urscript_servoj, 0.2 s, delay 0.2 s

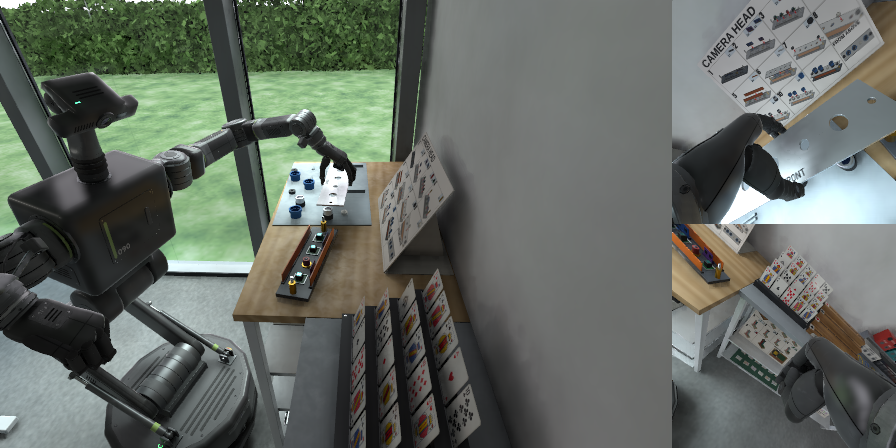R joints 117 93 -74 137 -82 80 -152, 343 -306 167, 0 0 -100, 94 33 0, 0, tips 21 44 80, 17 48 125, 6 43 74, -10 40 66, -22 39 59. L joints 91 91 -67 104 77 -70 26, 469 512 119, 1 1 -100, -98 -20 -1, 80, tips 15 0 124, 24 -95 126, 6 -96 125, -10 -42 56, -22 -41 51. Torso joints 183. Base. Camera 837 -506 654, -29 78 -55, 94 33 -3
servoj([2.0374, 1.6317, -1.2955, 2.3967, -1.4385, 1.3947, -2.6593]) # right
rq_move(255) # right
set_thumb([0.021, 0.044, 0.080]) # right
set_index([0.017, 0.048, 0.125]) # right
set_middle([0.006, 0.043, 0.074]) # right
set_ring([-0.010, 0.040, 0.066]) # right
set_little([-0.022, 0.039, 0.059]) # right
servoj([1.5797, 1.5825, -1.1629, 1.8091, 1.3475, -1.2259, 0.4487]) # left
rq_move(41) # left
set_thumb([0.015, 0.000, 0.124]) # left
set_index([0.024, -0.095, 0.126]) # left
set_middle([0.006, -0.096, 0.125]) # left
set_ring([-0.010, -0.042, 0.056]) # left
set_little([-0.022, -0.041, 0.051]) # left
set_torso([0.183])
set_base([0.000, 0.000, 0.0000])

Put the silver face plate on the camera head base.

servoj([2.0505, 1.6341, -1.3213, 2.3980, -1.4454, 1.3879, -2.6608]) # right
set_middle([0.006, 0.043, 0.075]) # right
servoj([1.6876, 1.4523, -1.2638, 2.0244, 1.2382, -1.3285, 0.7476]) # left
rq_move(82) # left
set_thumb([0.016, -0.024, 0.124]) # left
set_index([0.023, -0.084, 0.127]) # left
set_middle([0.006, -0.083, 0.125]) # left
set_ring([-0.011, -0.043, 0.056]) # left
set_little([-0.021, -0.041, 0.051]) # left
set_torso([0.185])
set_base([0.000, 0.000, 0.0002])
